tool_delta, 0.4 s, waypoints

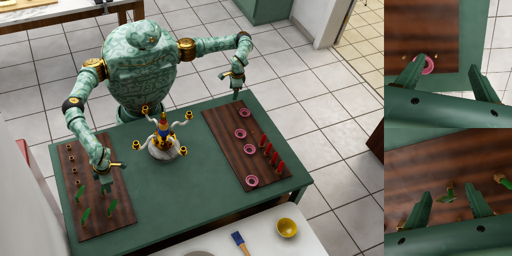R -302 1412 815, -1 100 0, 38 0 -93, 54. L 273 1386 1359, 0 100 0, -11 0 99, 70. Base. Camera 1509, 3 78 63, 100 -4 0

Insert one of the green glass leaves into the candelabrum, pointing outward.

R500500498500500499478 L500500500 B500500500
